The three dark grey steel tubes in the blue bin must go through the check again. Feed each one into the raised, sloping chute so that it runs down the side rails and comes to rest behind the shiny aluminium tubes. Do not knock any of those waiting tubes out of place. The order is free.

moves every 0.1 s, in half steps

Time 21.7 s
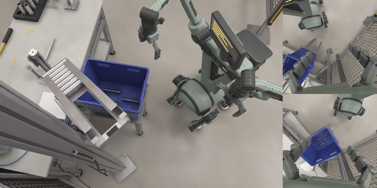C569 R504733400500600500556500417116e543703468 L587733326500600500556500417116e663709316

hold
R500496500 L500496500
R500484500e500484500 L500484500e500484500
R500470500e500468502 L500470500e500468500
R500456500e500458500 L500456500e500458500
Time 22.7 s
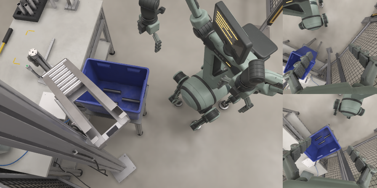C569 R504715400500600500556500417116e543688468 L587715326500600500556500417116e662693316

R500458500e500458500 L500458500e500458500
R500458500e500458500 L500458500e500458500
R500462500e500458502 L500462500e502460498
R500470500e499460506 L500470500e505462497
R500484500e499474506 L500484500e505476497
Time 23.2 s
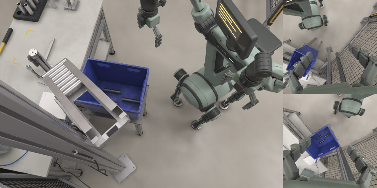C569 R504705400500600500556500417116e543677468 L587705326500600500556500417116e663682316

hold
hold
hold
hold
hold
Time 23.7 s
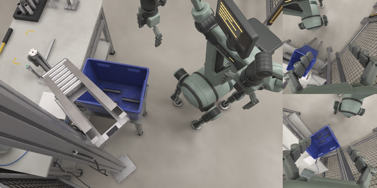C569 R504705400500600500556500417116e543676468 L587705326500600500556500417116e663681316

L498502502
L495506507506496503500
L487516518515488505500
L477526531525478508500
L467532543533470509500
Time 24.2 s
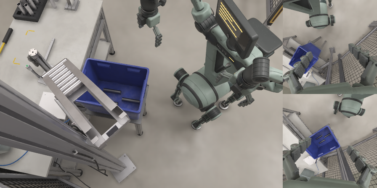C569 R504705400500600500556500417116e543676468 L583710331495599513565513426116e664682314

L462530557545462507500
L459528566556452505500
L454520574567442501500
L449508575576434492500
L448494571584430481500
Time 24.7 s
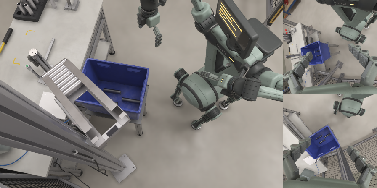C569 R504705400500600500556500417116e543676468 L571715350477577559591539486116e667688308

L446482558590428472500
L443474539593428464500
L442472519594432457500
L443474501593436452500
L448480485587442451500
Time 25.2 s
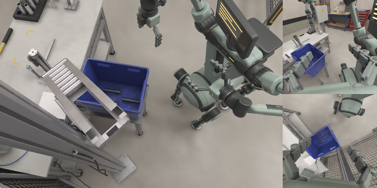C569 R504705400500600500556500417116e543676468 L555709357449528581579479557116e671696302

L454490474580452454500e516534478
L460498469570460459500e511532480
L468504471556468465500e510524485
L478506476543476473500e508518491
L488506486527486484500
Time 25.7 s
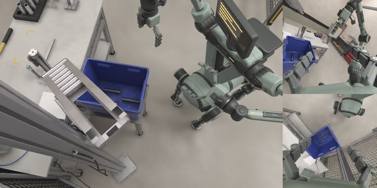C569 R504705400500600500556500417116e543676468 L547709350431506572546427551116e674702298

L495504493511494494500
hold
hold
R492522499500506500460e487508508 L500500500498500500460
R485544495500514500460e469520513 L500500500500500500460
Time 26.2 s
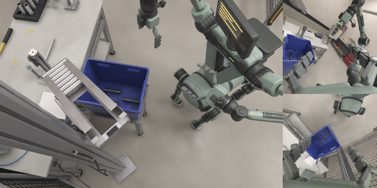C569 R504707399500600500555500416116e541676469 L546709350430506571544425550116e674703298

R475564494500518500460e451534516 L498500500500500500460
R471578491500522500500e438546518 L498500500500500500460
R467590491500526500460e434556518 L498500500500500500460
R465596490498528500460e437560514 L500500500500500500460
R465596488498530500469e452548510 L500500500500500500472
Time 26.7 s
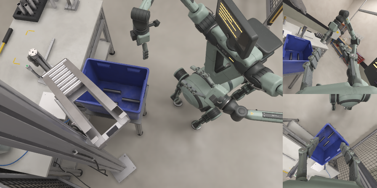C569 R494732397500600500532500405076e526689473 L546709350430506571544425549058e674703298

R465596488500530500500
R465596490500528500500e463542502
R465598490498528500500
R463598490498528500500e464544500
R465596490500528502500e464546496
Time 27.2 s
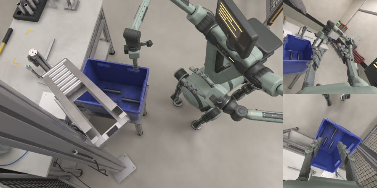C569 R485759394500600500504500400056e516700473 L546709350430506571544425549052e674703298

R467596489500526502500e462552494
R468596487500522500500e465554490
R466596484498518500500e472544485
R468598483498516502500
R470598483500514502500
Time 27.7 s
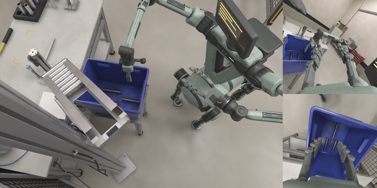C569 R476783390500600500486500401056e507713469 L546709350430506571544425549052e674703298

R471598481500510500500e474552475
R471596479e474556473
R473598477498502502500
R474596475
R474596475
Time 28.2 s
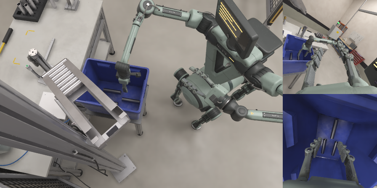C569 R468813384500600500481500402056e500727460 L546709350430506571544425550052e674703298

R477588478
R479578480
R482560483e495524467
R488542488e498514475
R493520493e498510488
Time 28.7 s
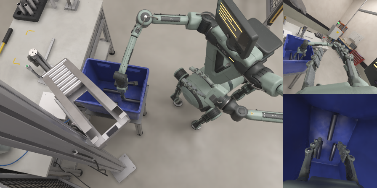C569 R464830380500600500481500402056e498737451 L546709350430506571544425549052e674703298

Re498506498
hold
hold
R500516500 L508516491
R500534500 L517534481
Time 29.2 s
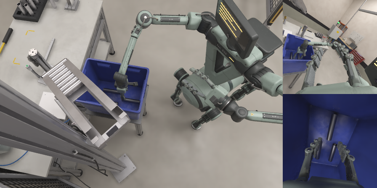C569 R463833380500600500481500402056e498738451 L547712348430506571544425550052e675704297

R500548500 L527550470
R498554500 L532562465
R500558500 L535570461
R498560500 L535574459
R498556500 L537576457
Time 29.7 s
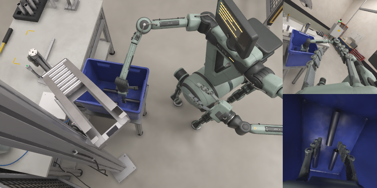C569 R463848380500600500481500402056e497747447 L557730338429505571544425549052e684720293

R500550500500500500500 L539576458e537560498
R500542500 L537570461
R500532500 L530562466
R500524500 L523550473
R500516500 L517536481
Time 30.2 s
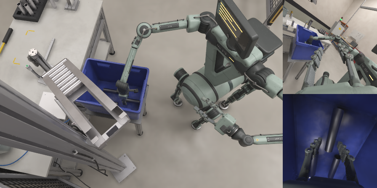C569 R463858380500600500481500402056e497753445 L565746329429505571544425549052e692733293

R500508500 L510518489
hold
hold
hold
R500500500500500500460
R500500500500500500460
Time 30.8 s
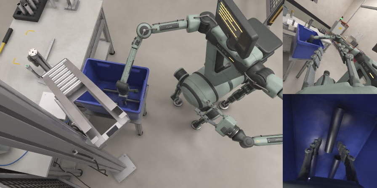C569 R463858380500600500481500402056e497754444 L565748328430506571544425549052e692733294

R500500500500500500460
hold
R500500500500500500460
R500500500500500500463
hold
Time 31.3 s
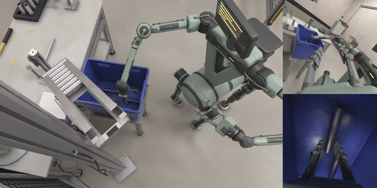C569 R463858380500600500481500402029e497754444 L565748328430506571544425549052e692732294

hold
hold
Le505522497
Le505536495
Le505530497
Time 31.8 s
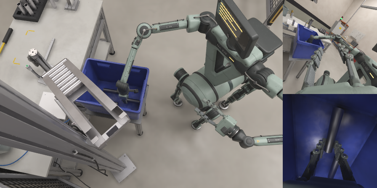C569 R463858380500600500481500402029e497754444 L566748328430506571544425549052e693736293

Re499494496 Le503530496
R500496500 L498500500
R500476500 L487498506498496498500e493528493
R500450500 L471496514496494497500e482546485
R498424500 L461490518494492497500e468586474
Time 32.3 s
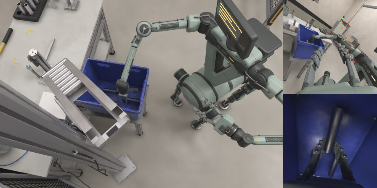C569 R463855380500600500481500402029e497750446 L563747329429507570542425551052e691746291

R500410498 L453490517495488495500
R498400500 L444486519494484497500
R498396502 L439484525492484497500
R494392501 L439482527493484495500
R492392501 L441484527493484495500
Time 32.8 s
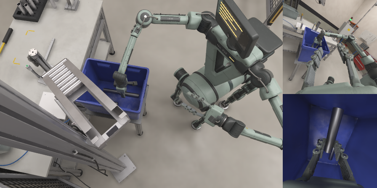C569 R462827380500600500481500402029e498736452 L547744335421515559532427561052e674765284

R490392500 L441486525493484495500
R489394502 L439486525493484495500
R490394500498500500500e513456506 L439486525495484495500
R492394499492500499500e514458512 L441486525495484495500
R496392497485498495500e512468526 L442486523492484497500
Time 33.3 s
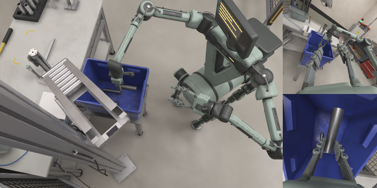C569 R460797380500600497481497402029e501724455 L530740343414522547519430568052e651764278

R499394494479498495500e509476534 L442486523492484497500
R502400490471496493500e508484540 L441488525493484495500
R504408488467496493500e507492544 L439488525493484495500
R506418489465496492500e507500546 L439488525493484495500
R508426487465496492500e507504546 L440488523493484495500
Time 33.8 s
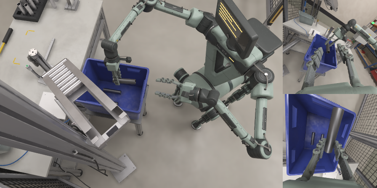C569 R460771377506595470484471406029e503721467 L514735350410528532507434575052e625758280

R510434487465496492500 L442488523493484495500
R510440487465496492500 L442488523493484495500
R510444489463496492500 L439488525493484495500
R510446487462496494500 L439488525493484495500
R510446487464494494500 L442488523491484494500
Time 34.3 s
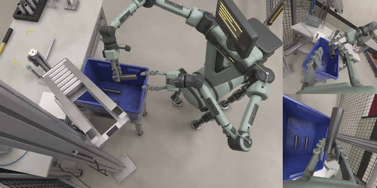C569 R463755374513579440484442420029e504725478 L497732357408534517492439579052e602750288

R512446488465494492500 L444488523493484495500
R509452491467496493500 L446488520493486495500e445464540
R509458491471496493500 L452490519492488497500e455464537
R507466493479498495500 L465494515494490497500
R505476495487498496500e503504509 L476496508
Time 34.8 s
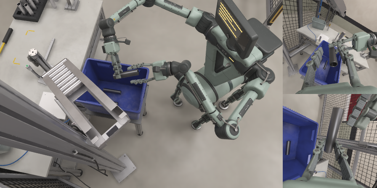C569 R466743371520559421483423438029e505730483 L484729363408538504480445581052e588741299

R503486496492498499500e501500504 L488498502498496500500
R500496498496500499500e500502502 L498500500500498500500
Re502500502
hold
hold
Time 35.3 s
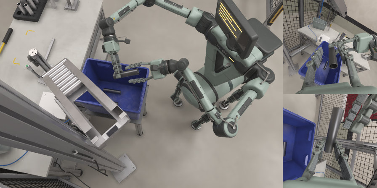C569 R466741371520555419483421442029e505730484 L482728363408539503479445581052e586740301

hold
L498504502
L488520510
L479536519
R500498502 L474544524
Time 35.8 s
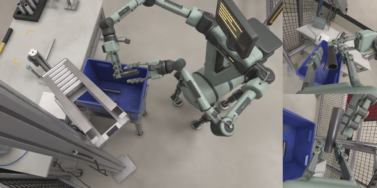C569 R466741371520555419483421441029e505730484 L480732365408539503479445581052e584742302

L476542522
L488526514
hold
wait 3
L500500500500500500460
L500500500500500500460
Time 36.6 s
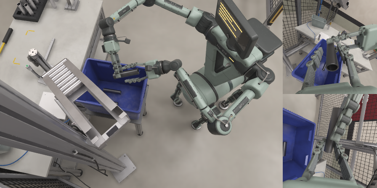C569 R466741371520555419483421441029e505730484 L477738368408539503479445581052e582745304

L500500500500500500460
hold
L500498500500500500460
L500500500500500500466
L500500498
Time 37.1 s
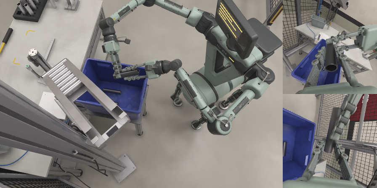C569 R466741371520555419483421441029e505730484 L476738368408539503479445581029e582745304

hold
hold
hold
R500498502500500500527
hold
hold
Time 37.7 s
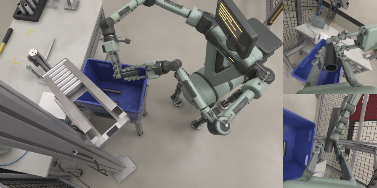C569 R466741371520555419483421441034e505730484 L476739368408539503479445581029e582745304

hold
R502502500
hold
R499496508
R494484523
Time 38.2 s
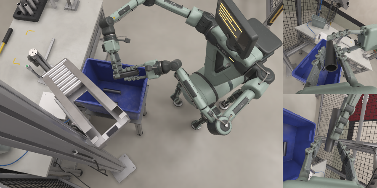C569 R466740372520555419483421441056e505730485 L476738368408539503479445581029e582745304

R485480540504500501500
R476486551510502504500
R470504548517504507500 L501488496496498499500
R466526535525504508500 L504470488490496500500
R466542523529506509500 L507448481481492503500
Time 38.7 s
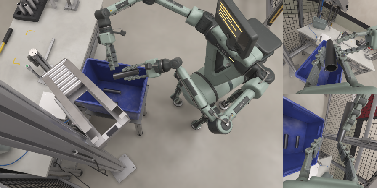C569 R458742384515568428485430431056e506728485 L477734366408539498477449583029e582743305

R467550519531506511500 L508432473475490502500
R467550519531506511500e498480475 L509418471471488501500
R465548517529506511500e498480473 L509410467469486503500e507422517
R465548517529506511500 L512408465467484505500
R467550519531506511500 L512406465465484504500
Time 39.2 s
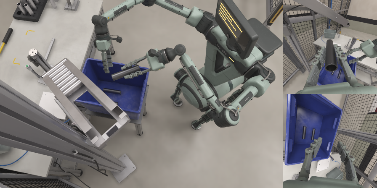C569 R450754388506585447487448416056e505724478 L479713358408534478468471590029e583724309

R467548519531506511500 L510406465465484504500
R467548517531506511500 L510406465467486505500
R465552517529506511500 L512406465467486503500
R465556517529506511500 L512406465467484503500
R467560519529506511500 L511406467467484505500
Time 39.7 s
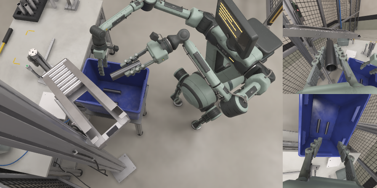C569 R440768393495596473486472405056e503723469 L482688349412521456455500589029e587708316

R467566519529506511500 L512406465465484504500
R467576517529506511500e494506463 L510406461465486504500
R471582514525506510500 L505406456467486505500
R478586513521504509500 L499412445467486505500
R482588511517504507500 L490416438469488505500
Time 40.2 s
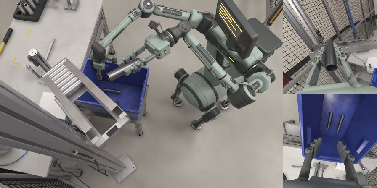C569 R431792398485599499482496402056e501726460 L483660335420499440442527576029e591697322

R487588506512502504500 L480428424473490504500
R491590503506502503500 L467446414479492505500
R496590501 L460464410485496506500
R500590500 L452480409489498504500
R500586500e495532493 L450492411493500503500
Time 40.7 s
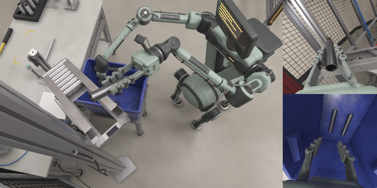C569 R430817398483599503481500402056e498737456 L473649311424487436436537568029e589698324

R502578500 L452500421
R502564500 L460502433498502502500
R500548500 L469502452
R500528500 L482502471500502502500
R500512502 L491502491
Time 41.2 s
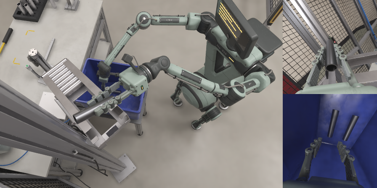C569 R430831398483599503481500402056e497744454 L464649297424486437437537568029e584702327

hold
R500498500 L500500502
hold
hold
R500514500 L505518493505496497500
R500532500 L508536487509494491500
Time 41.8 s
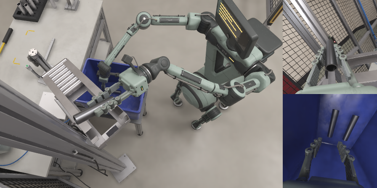C569 R430831398483599503481500402056e497744454 L464649297424486437437537568029e583702326

R498548500 L509542483512494488500
R498554498 L508540485512492488500
R500558498 L511534492510494487500
R500558500 L511528498510494489500
R498556500 L509518495510494489500
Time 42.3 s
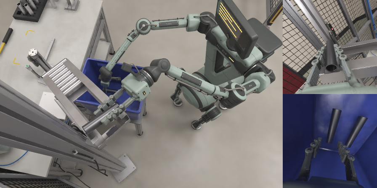C569 R429845398483599503480500402056e497753450 L467660294427501432437537568029e584703325

R498550498 L503510496510494489500
R500540500 L502506498507496493500
R500530502 L502506500505496495500
R500522500 L503506496505496495500
R500516498 L500504500505496495500
